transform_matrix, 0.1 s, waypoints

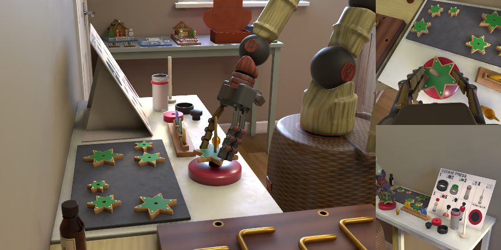R 403 182 73, 40 29 -87, 49 -87 -7, 81. Camera 563 1211 512, -8 -94 -34, -100 8 0
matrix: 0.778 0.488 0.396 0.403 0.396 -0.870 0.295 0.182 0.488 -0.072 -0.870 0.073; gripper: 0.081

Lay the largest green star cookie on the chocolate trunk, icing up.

matrix: 0.774 0.496 0.393 0.403 0.402 -0.865 0.300 0.182 0.489 -0.074 -0.869 0.074; gripper: 0.090
